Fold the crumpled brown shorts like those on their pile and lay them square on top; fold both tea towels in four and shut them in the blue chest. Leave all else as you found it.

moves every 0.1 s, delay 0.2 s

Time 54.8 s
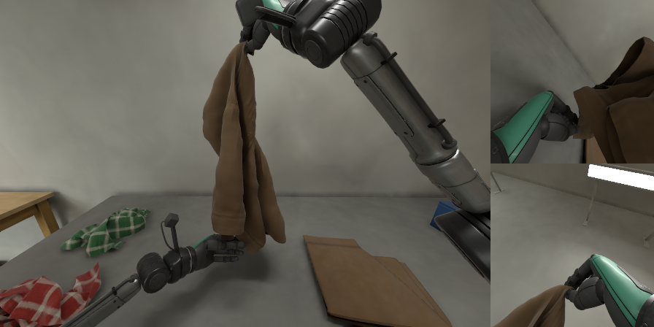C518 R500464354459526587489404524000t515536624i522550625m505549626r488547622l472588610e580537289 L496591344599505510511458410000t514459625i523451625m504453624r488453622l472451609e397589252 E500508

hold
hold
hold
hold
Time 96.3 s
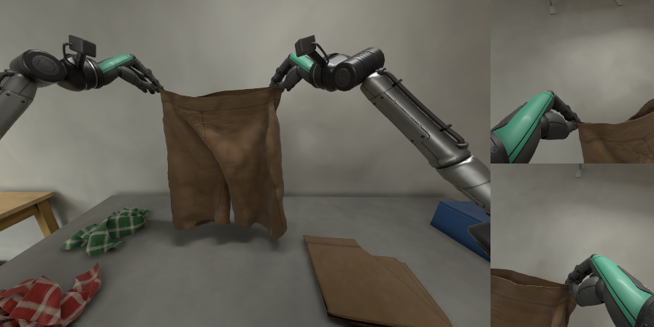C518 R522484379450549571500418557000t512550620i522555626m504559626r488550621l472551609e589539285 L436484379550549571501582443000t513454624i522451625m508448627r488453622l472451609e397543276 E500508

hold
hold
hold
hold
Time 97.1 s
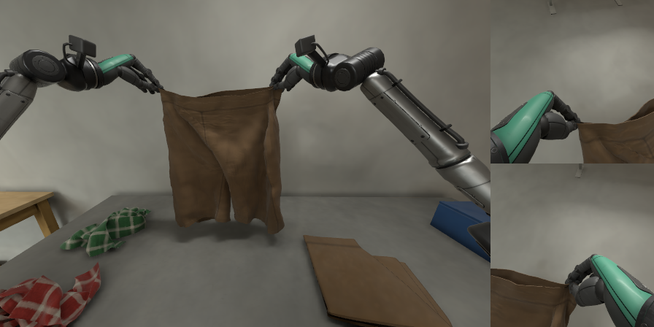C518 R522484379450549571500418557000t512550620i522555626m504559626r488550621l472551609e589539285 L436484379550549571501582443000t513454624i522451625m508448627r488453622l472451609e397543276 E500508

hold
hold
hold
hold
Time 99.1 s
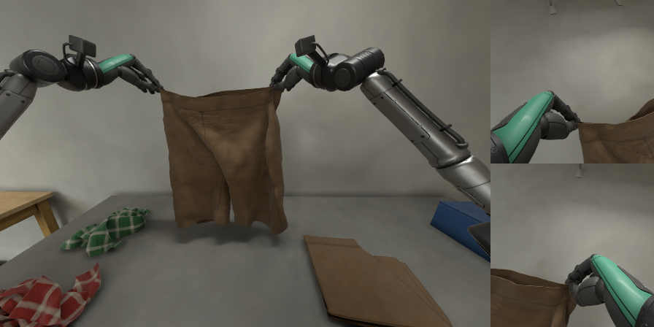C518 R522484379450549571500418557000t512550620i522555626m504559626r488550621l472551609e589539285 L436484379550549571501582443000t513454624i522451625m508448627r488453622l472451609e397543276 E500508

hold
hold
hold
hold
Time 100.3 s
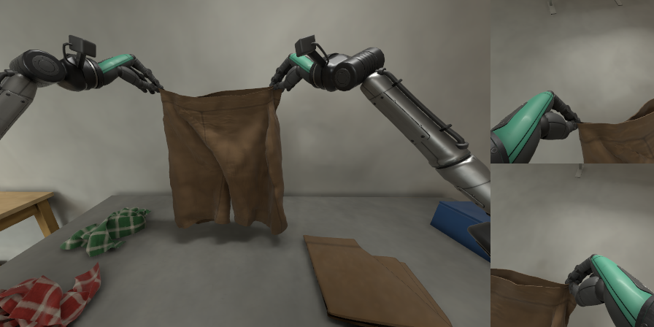C518 R522484379450549571500418557000t512550620i522555626m504559626r488550621l472551609e589539285 L436484379550549571501582443000t513454624i522451625m508448627r488453622l472451609e397543276 E500508

hold
hold
R500499510e497493501 L500500510501500501500
R500500522500501499500e489493504 L500500521501499501500
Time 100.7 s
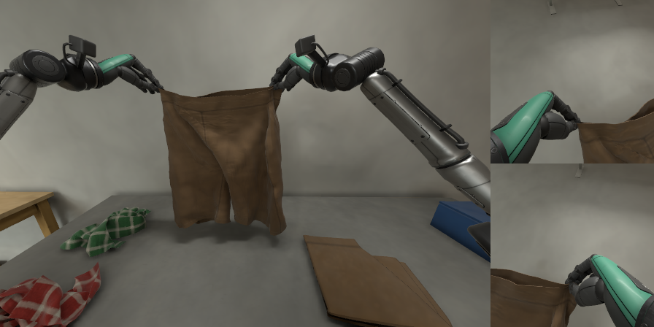C518 R522484379450549571500418557000t512550620i522555626m504559626r488550621l472551609e589539285 L436484379550549571501582443000t513454624i522451625m508448627r488453622l472451609e397543276 E500508

R500502536501501499500e480490508 L500502536501499501500
R500505545502502499500 L499504546502498501500
R500507550503502499500 L499508551503498501500
R500510548503502499500 L500509548503497501500
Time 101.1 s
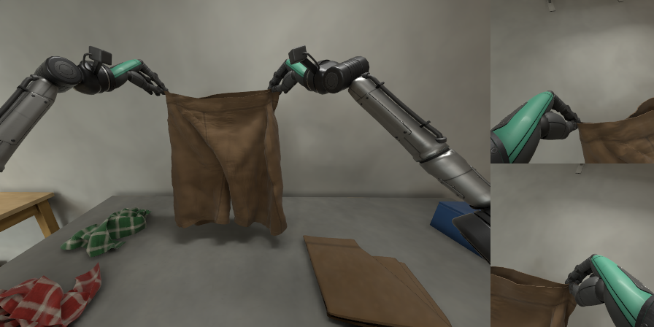C518 R522485392451549572500417556000t512550620i522555626m504559626r488550621l472551609e582535288 L436485392549549572500583444000t513454624i522451625m508448627r488453622l472451609e406539282 E500508

R500511537503503499500 L500510536503497501500
R501510524503503499500 L500510523
R501509516503502499500 L499510516502498501500
R500509515502502499500t507524486 L499508515503497501500
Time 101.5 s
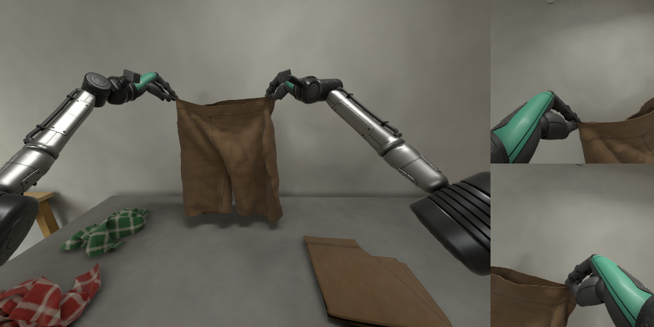C518 R522490408454548575500416554000t512550620i522555626m504559626r488550621l472551609e569531291 L436490408547547575500584447000t513454624i522451625m508448627r488453622l472451609e420531288 E500508

R500510515502502499500 L500509514
R500511508r500499500 L499510508501498501500
R500512499500501500500 L501512499
R501512493 L500514493499499501500
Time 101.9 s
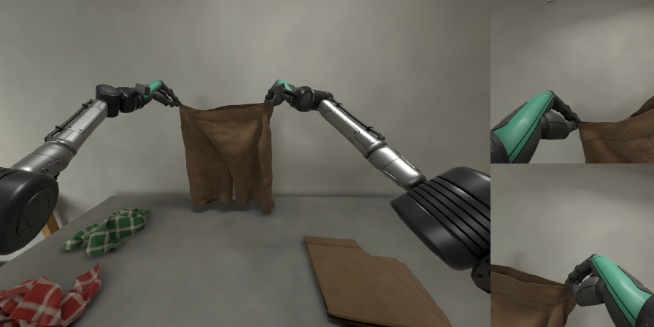C518 R522494414456546577500414551000t512550620i522555626m504559626r488550621l472551609e564531292 L435494413544546577501586449000t513454624i522450625m508447627r488453622l472451609e427525289 E500508

R500512491499501499500 L501514491
R501512491 L500512492499500501500
R500513490499500500500e516513498 L501513491499500501500
R501520482497500500500 L500519481497500500500
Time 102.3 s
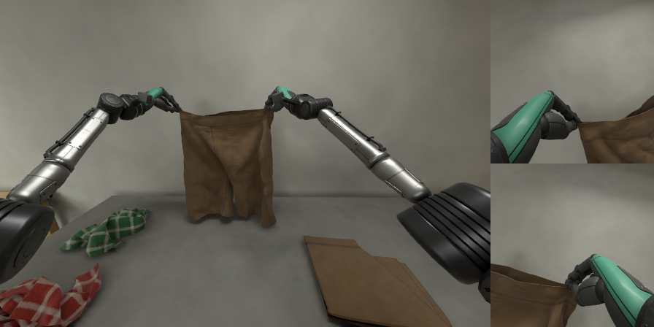C518 R522500411458548577500415552000t512550620i522555626m504559626r488549621l472551609e570537292 L436500411543547577500585448000t513454624i522450625m508447627r488453622l472451609e419538288 E500508

R501528470495500500500 L499527469496500500500
R500533463494500500500 L500534463494500500500
R500534462493499501500 L500535462493501499500
R500536463493498501500 L501536463492502498500
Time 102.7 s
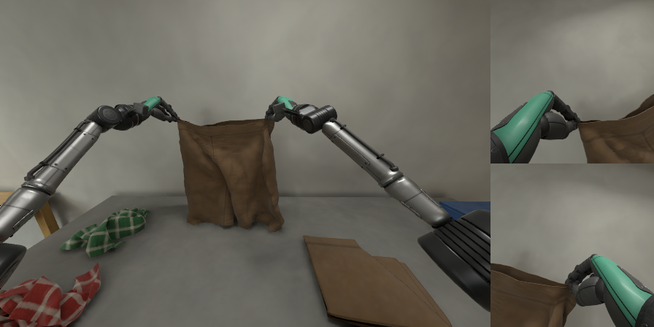C518 R522510401458552575501418557000t512550620i522555626m504559626r488549621l472551609e581549289 L435510401542551575500582443000t513454624i522450625m508447627r488453622l472451609e406552281 E500508

R501537464492498501500 L500537465492502498500
R500538465492498501500e525522482 L500537465492502499500e472517468
R500538466492498501500e524519481 L499537465492502499500e473513467
R500538466492498501500 L499537465492502499500e475510466
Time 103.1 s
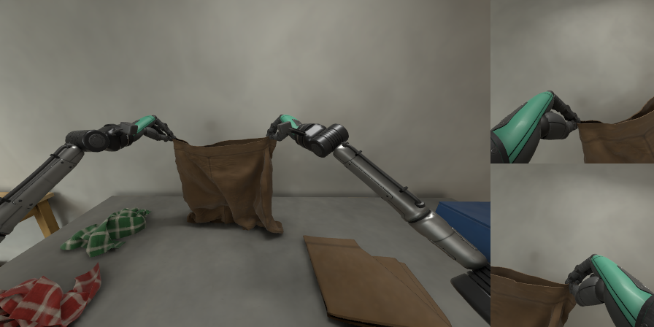C518 R522526387455558568501424565000t512550620i522555626m504559626r488549621l472551609e591560282 L436526387544558568501576435000t513454624i522450625m508447627r488453622l472451609e394562269 E500508

R500538465492498501500 L499538466493502499500
R500538466492498501500 L499537466493502499500
R500539466492498501500 L499538466492502498500
R500538466492498501500 L499538467492502498500
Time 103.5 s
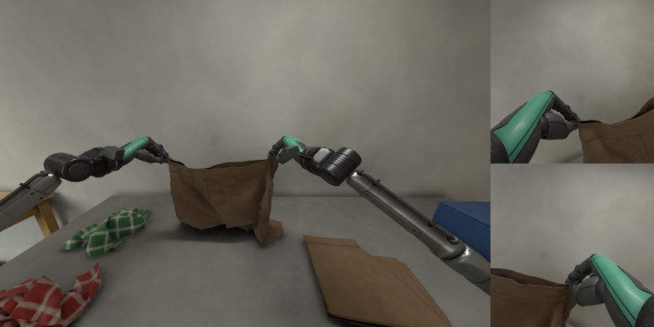C518 R522541373453564561501431572000t512550620i522555626m504559626r488549621l472551609e600568273 L436542373547563562501569428000t513454624i522450625m508447627r488453622l472451609e384566255 E500508

R500539466492498501500 L499538467492502499500
R500538467492498501500e517508476 L499538467492501499500
R500539467491499501500e517505477 L499537467491501499500
R500538468490499501500e515504478 L500538467490501499500
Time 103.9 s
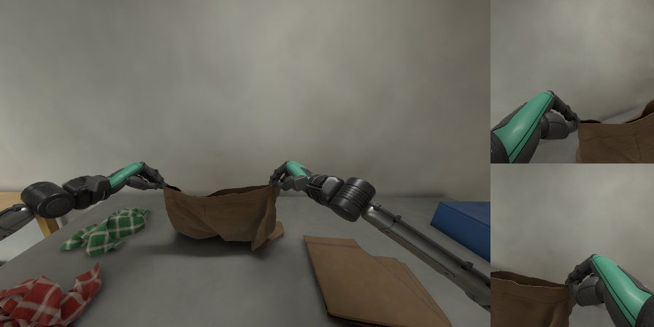C518 R522557359450569553501439579000t512550620i522555626m504559626r488549621l472551609e607574263 L436558359549569554501561421000t513454624i522451625m508447627r488453622l472451609e377563240 E500508

R500539468489499501500 L500539468489501499500
R500539469489499501500 L500539469489501499500
R500540469489499500500 L500539469489501499500
R500539469489499500500 L500539468489501499500
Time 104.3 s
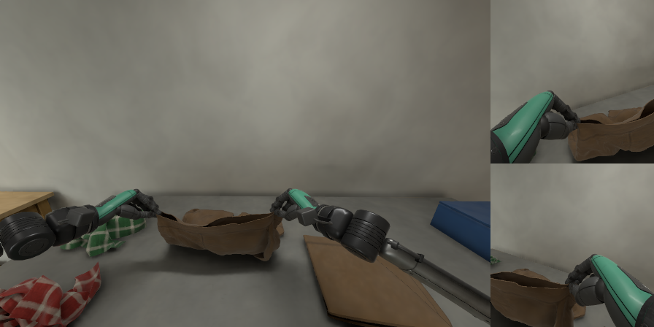C518 R522573346449574543501451587000t512551620i522555626m504559626r488549621l472551609e612575254 L436574346551575543501550413000t513454624i522451625m508447627r488453622l472451609e372549229 E500508

R500539469488499501500 L500539467489501499500
R500538468488499501500 L500538467489500499500
R500537466488499501500 L500537465488500499500
R500535464488499500500e510493483 L500535463487501500500
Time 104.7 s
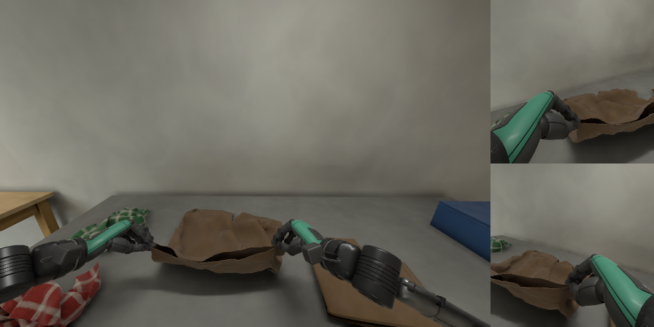C518 R522590332447580530501465594000t512551620i522555626m504559626r488549621l472551609e616576246 L436590332553579531501536407000t513454624i522451625m508447627r488453622l472451609e372536224 E500508

R500533463487500500500e509491485 L500534462486501500500
R500531462486500500500 L500532460485500500500
R500529461485500500500 L500529460485500500500
R500523466487500500500 L500523465487500500500
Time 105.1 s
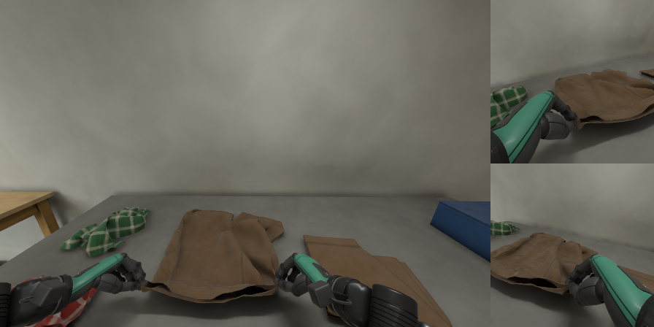C518 R522604317447583516501482598000t512551620i522555626m504559626r488549621l472551609e620574239 L436604317553583515500518402000t513454624i522451625m508447627r488453622l472451609e373529221 E500508

R500516474490499500500 L500516474490500500500
R500509485494499500500 L501509485
hold
L501500499499501500500
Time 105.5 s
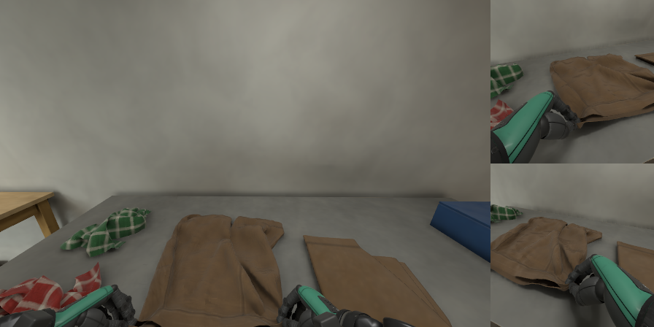C518 R522612306447585504500496600000t512551620i522555626m504559626r488550621l472551609e622571235 L435612306553585504501504400000t513454624i522451625m508447627r488453622l472451609e374523221 E500508

hold
hold
hold
hold
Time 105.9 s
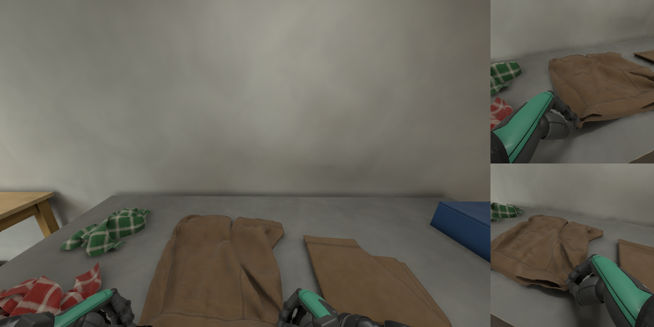C518 R522612305447585503500496600000t512551620i522555626m504559626r488550621l472551609e622571235 L436612305553585503500503400000t513454624i522451625m508447627r488453622l472451609e375521222 E500508

E501506
E507527
E515558
E523588
E527603
E526596
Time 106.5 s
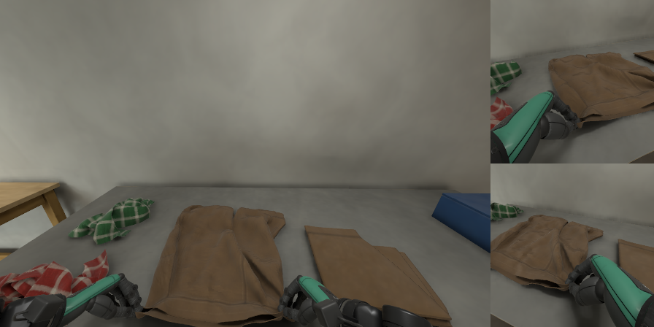C525 R524609305447585505503496600000t512551620i522555626m504559626r488550621l472551609e622568232 L438609308553585501497503400000t513454624i522451625m508447627r488453622l472451609e375518227 E502515

E518568
hold
hold
hold
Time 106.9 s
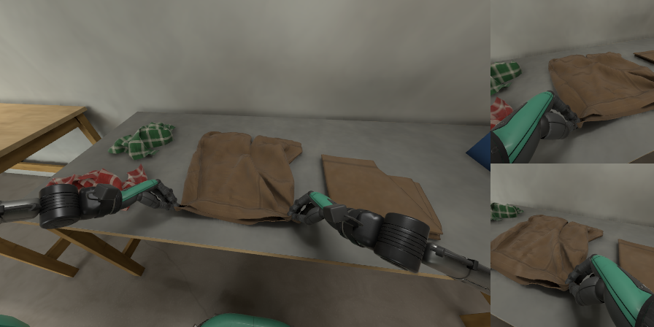C546 R532601306448585510513496599000t512551620i522555626m504559626r488550621l472551609e622560223 L447600317553585496487503401000t513454624i522451625m508447627r488453622l472451609e376510242 E508536

hold
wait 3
Lt506473485i497516492m496510494r499497500l500497501
Lt504496496i499501498m496496499r499490500l499491501
Lt503516500i499485500m498490499r500485500l500481500
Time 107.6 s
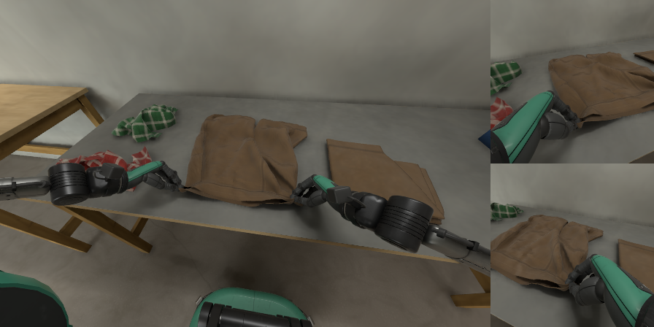C548 R533600306448585510513496599000t512551620i522555626m504559626r488550621l472551609e622560223 L447600318553585495486503401000t513454624i522451625m508447627r488453622l472451609e376510243 E508538

Lt504521502i499483501m500486499r500484500l500486500
Lt505525503i499481500m500489500r501489500l501491499
Lt501512501i499491500m499494500r500493500l501495499
Lt500503500i500497499
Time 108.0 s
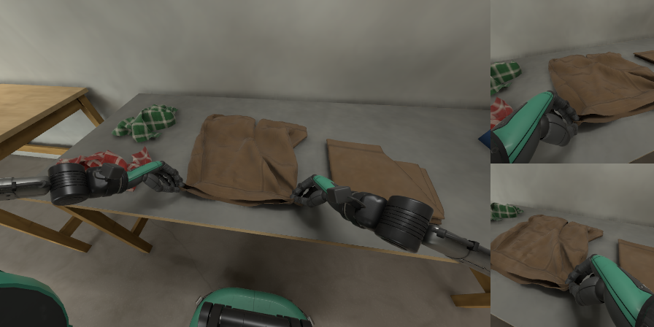C548 R533600306448585510513496599000t512551620i522555626m504559626r488550621l472551609e622560223 L447600318553585495486503401017t515468624i521437626m505436625r487437622l472434610e376510244 E508538

L499500499r500498500l500497500
L494497497t499504500i500496500m500494500r500494500l500493500
L489494494t500508500i500492500m500491499r500491500l500490500
L485492491l500492500
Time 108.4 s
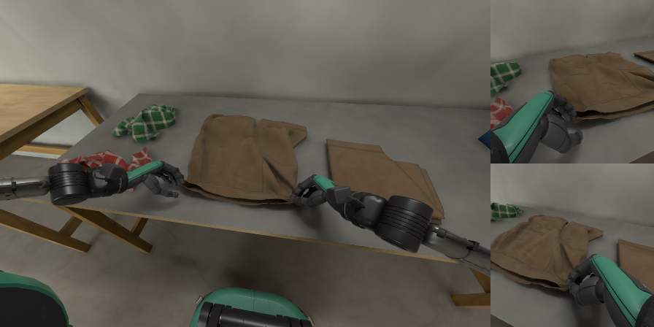C548 R533600306448585510513496599000t512551620i522555626m504559626r488550621l472551609e622560223 L447600317553585495486503401028t515475624i521431625m504432626r487432622l472430609e376508243 E508538

L485492491500500501500t500504500i500495500m500496500
L493488495502502505500i500497500
L505482500504505509500
L512477504505507512500
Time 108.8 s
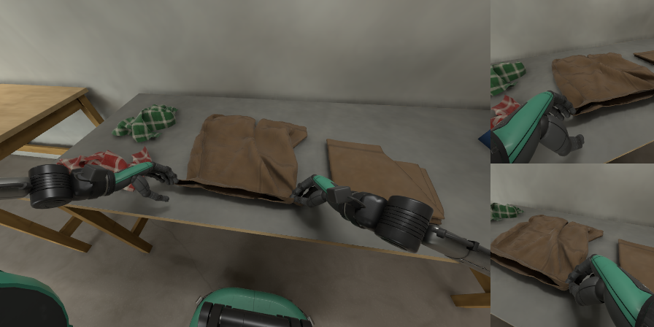C548 R533600306448585510513496599000t512551620i522555626m504559626r488550621l472551609e622560223 L442597314552585496486503401044t515483624i521423625m504423625r487423622l472421609e380499241 E508538

L515475505505507513500i499500501
L516476505506507513500i500501500
L515477504506507513500i500502500
L510484502504505509500
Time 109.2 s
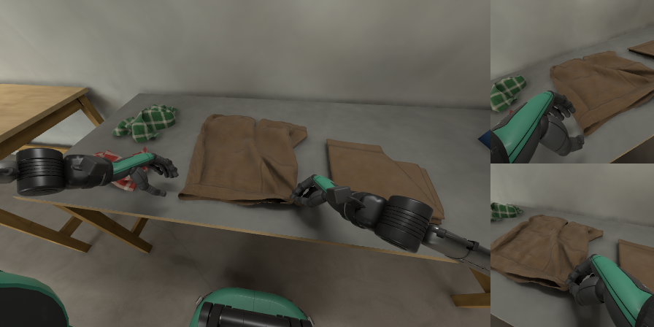C548 R533600306448585510514496599000t512551620i522555626m504559626r488550621l472551609e622560223 L446588315537593498476507403045t515483624i521422626m504423625r487423622l472421609e385490241 E508538

hold
L501499500
hold
hold
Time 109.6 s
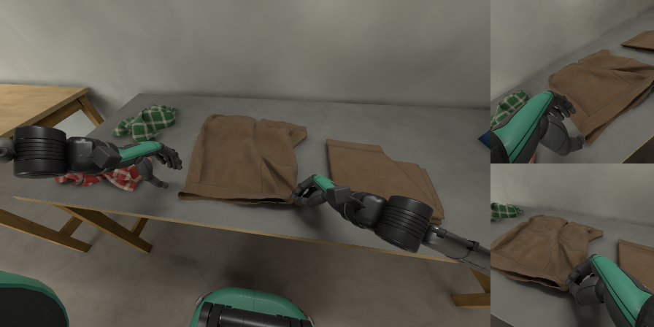C548 R533600306448585510514496599000t512551620i522555626m504559626r488550621l472551609e622560223 L449583316527596500470509405044t515483624i521423625m504423625r487423622l472421609e388486241 E508538

hold
hold
L501500500
hold
hold
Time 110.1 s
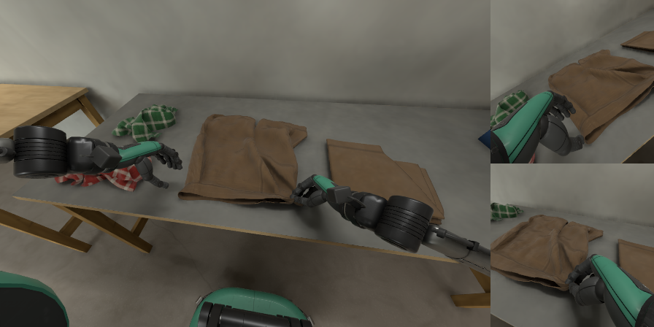C548 R533600306448585510513496599000t512551620i522555626m504559626r488550621l472551609e622560223 L449583316527596500470509405044t515483624i521424625m504423625r487423622l472421609e388486241 E508538

hold
R500500500 L500500500
R500501500 Le497502502
L500501500e493504502
Re498494498 Le488507503
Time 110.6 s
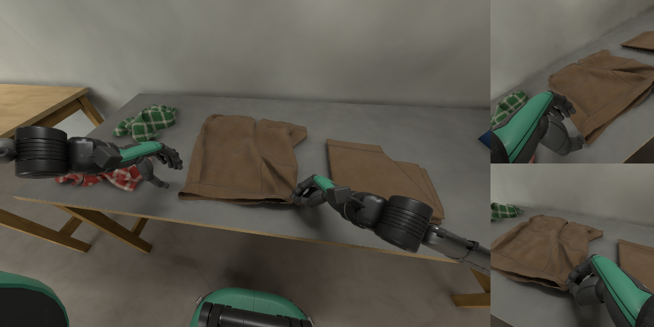C548 R533600306448585510513496599000t512551620i522555626m504559626r488550621l472551609e622560223 L449584317527596500470509405044t515483624i521424625m504423625r487423622l472421609e388487242 E508538

Re497492497 Le485510503
Re496490496 Le484510504
Re495490495 Le484511504
Re494489495 Le484512504
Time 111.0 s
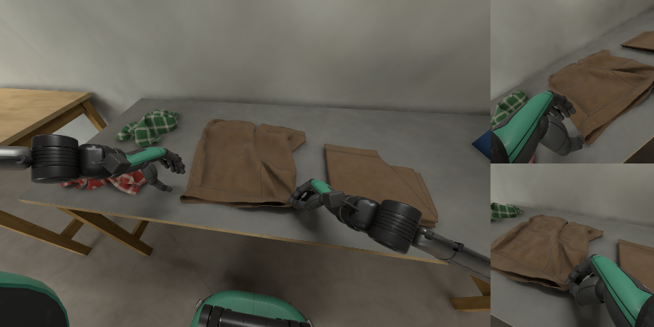C547 R533606308448585510513496599000t512551620i522555626m504559626r488550621l472551609e621562224 L450589319528596500470509405044t515483624i521424625m504423625r487423622l472421609e383496245 E508538

Re493488495 Le485512503
Re493487495 Le487512502
Re493487495 Le489511501
Re493487496 Le491512499
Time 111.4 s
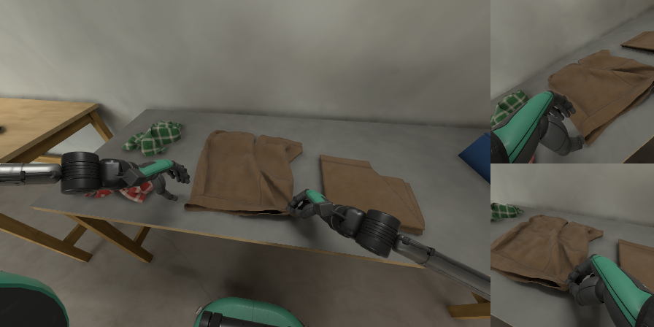C544 R534616312448585510513496599000t512551620i522555626m504559626r488550621l472551609e619568226 L450599323528596500470509405044t515483624i521424625m504423625r487423622l472421609e378510251 E508538

Re493487496 L500500500e492512497
Re493487496 Le493514495
R501499500e493487497 Le494514493
Re494489497 Le496516492
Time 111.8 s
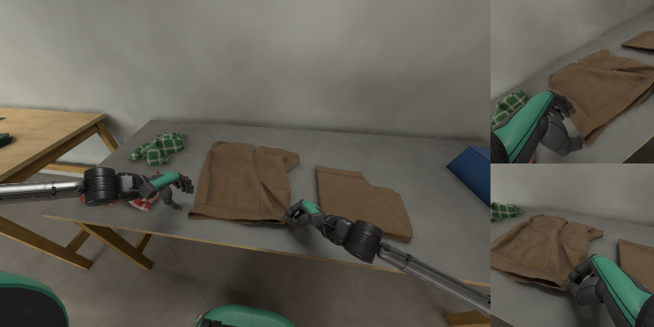C542 R534626316448585510513496599000t512551620i522555626m504559626r488550621l472551609e617572228 L451610327527596500470509405044t515483624i521424625m504423625r487423622l472421609e375525254 E508538

Re495491498 L500499500e497515491
R500499500e496493499 Le498513491
Re497495499 Le499510493
hold
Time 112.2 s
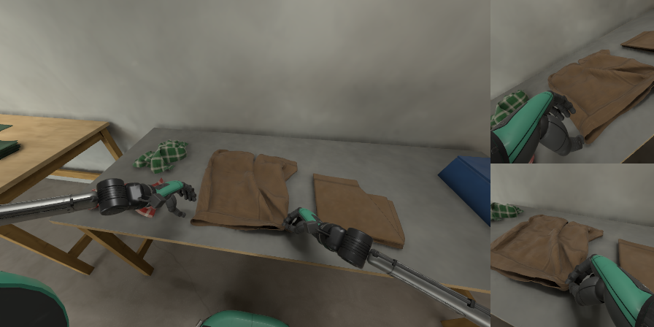C541 R535633318448585510513496599000t512551620i522555626m504559626r488550621l472551609e615576229 L451617329527596500470509405044t515483624i521424625m504423625r487423622l472421609e374538253 E508538

hold
hold
hold
hold
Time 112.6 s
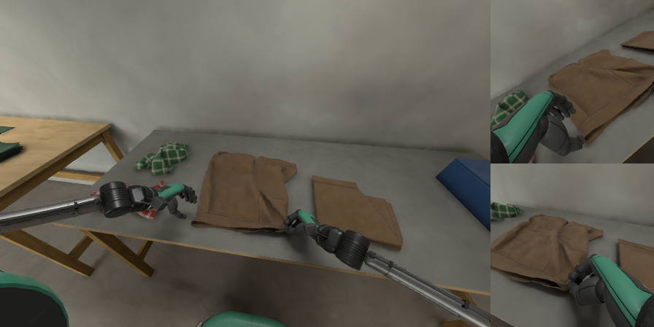C541 R535635319448585510513496599000t512551620i522555626m504559626r488550621l472551609e615576229 L451618330527596500470509405044t515483624i521424625m504423625r487423622l472421609e374541252 E508538

L499499498503500501500
L501500495507500501500
L503501491510499501500
L505502490513499501500
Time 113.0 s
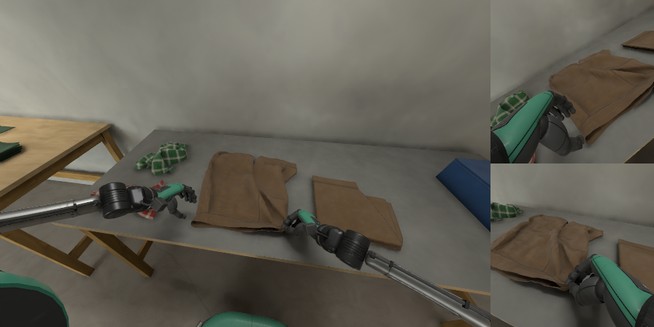C541 R535634319448585510513496599000t512551620i522555626m504559626r488550621l472551609e615576229 L451618329526596504470513405044t515483624i521424625m504423625r487423622l472421609e374537253 E508538

L505503491515499501500
L504505492515499501500
L504507493516499501500
L504508494516499501500
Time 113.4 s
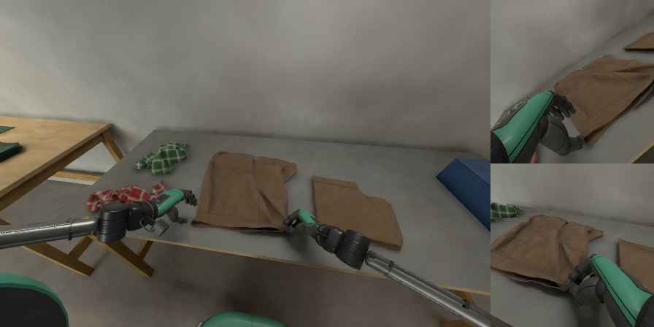C541 R535634319448585510513496599000t512551620i522555626m504559626r488550621l472551609e615576229 L452620326525594523471529409044t515483624i521424625m504423625r487423622l472421609e374537252 E508538

L504509495516499501500
L503510497516499501500
L503512497516499501500
L502513497515498501500
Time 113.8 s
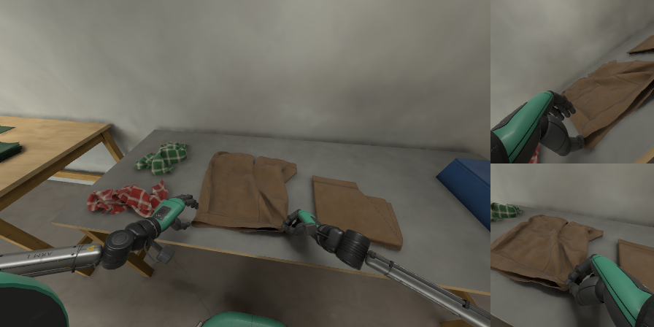C541 R535634319448585510513496599000t512551620i522555626m504559626r488550621l472551609e615576229 L454623325523587543472549417044t515483624i521424625m504423625r487423622l472421609e374546249 E508538

L502516501512499501500e508535484
L503519506507500501500
L503518510
L502514509
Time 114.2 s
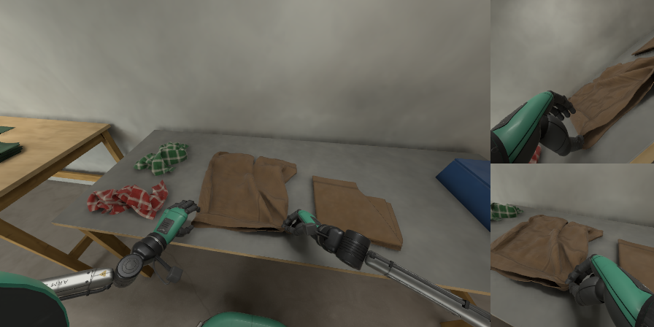C541 R535635319448585510513496599000t512551620i522555626m504559626r488550621l472551609e615576229 L455630326521579558473561426044t515483624i521424625m504423625r487423622l472421609e377560244 E508538

L501508506
hold
hold
hold
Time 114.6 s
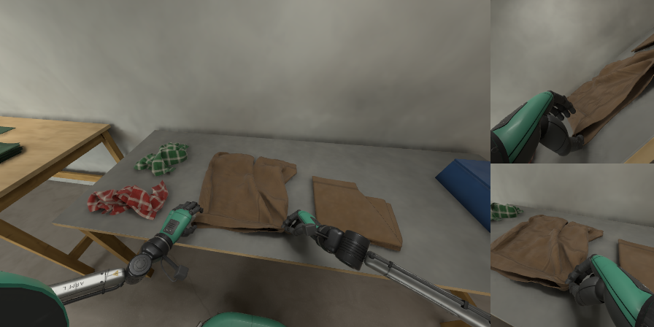C541 R535635319448585510513496599000t512551620i522555626m504559626r488550621l472551609e615576229 L455634329521579558472561426044t515483624i521424625m504423625r487423622l472421609e379565243 E508538

hold
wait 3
L501501503498500501500
L502503506497499501500
L503504507496499502500
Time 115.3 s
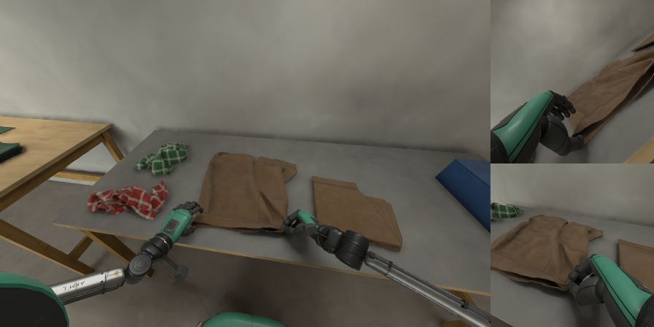C541 R535635319448585510513496599000t512551620i522555626m504559626r488550621l472551609e615576229 L455634329521580557472561426044t515483624i521424625m504423625r487423622l472421609e379565243 E508538

L503504507496500502500
L503503508
L503501510499500500500
L504500510
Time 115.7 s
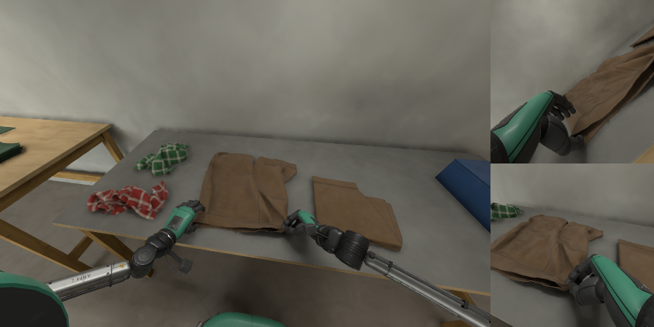C541 R535635319448585510513496599000t512551620i522555626m504559626r488550621l472551609e615576229 L457636332519583553471556423044t515483624i521424625m504423625r487423622l472421609e380568244 E508538

L504499509
L507500506
L511499502
L515499500
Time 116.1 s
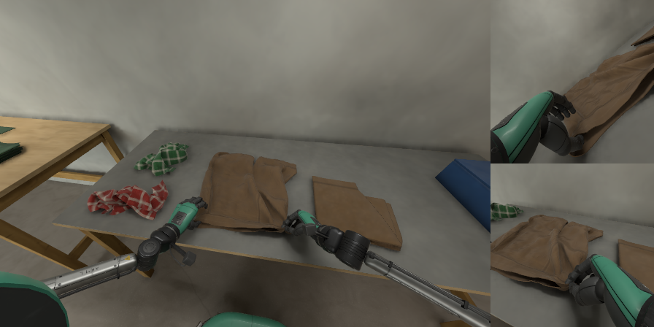C541 R535635319448585510513496599000t512551620i522555626m504559626r488550621l472551609e615576229 L458636335519583553471556422044t515483624i521424625m504423625r487423622l472421609e382571245 E508538

L514499499
L509499500
hold
hold
